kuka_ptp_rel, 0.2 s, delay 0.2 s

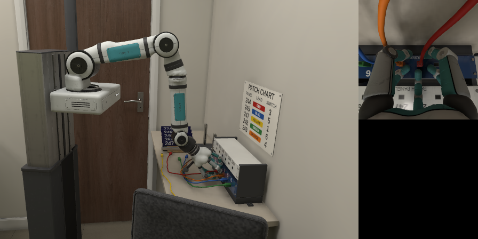R joints -3 68 107 -10 -43 -35, 660 66 64, 73 16 -67, 40 69 60, 41, tips 0 -34 146, 30 -10 147, 18 25 147, -12 16 142, -28 -8 146. Torso joints 868. Base. Camera 500 -1167 651, -2 96 -27, 100 4 5

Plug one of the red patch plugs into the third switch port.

PTP_REL {A1 0.14, A2 -1.23, A3 1.91, A4 -0.02, A5 -0.70, A6 -0.16}
GRIP(57.5)
SET_thumb({thumb_x 0.0, thumb_y 1.5, thumb_z 0.6})
SET_ring({ring_x -1.8, ring_y 2.9, ring_z 0.6})
